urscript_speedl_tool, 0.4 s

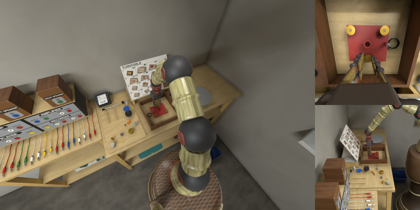R -6 837 623, 0 100 -1, -87 0 -49, 25. Base. Camera 899, 0 80 59, 100 0 0

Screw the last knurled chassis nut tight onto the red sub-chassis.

speedl(in_tool([-0.001, 0.001, -0.001, 0.00, 0.00, 0.00]), a=5)
rq_move(166)
set_base([0.000, 0.000, 0.000])
